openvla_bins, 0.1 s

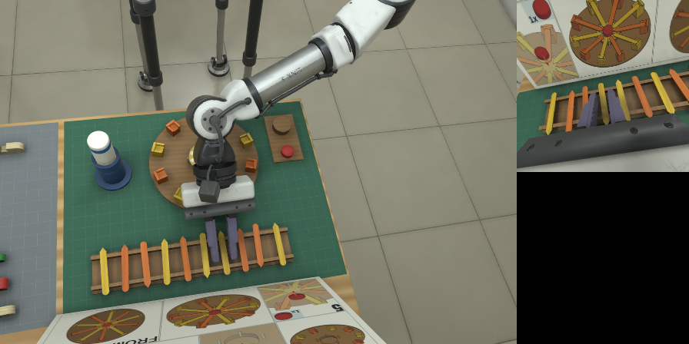R -57 133 676, 7 96 26, -97 13 -20, 19. Camera 694, 12 -43 -90

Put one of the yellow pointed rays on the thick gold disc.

128 128 128 128 128 128 19
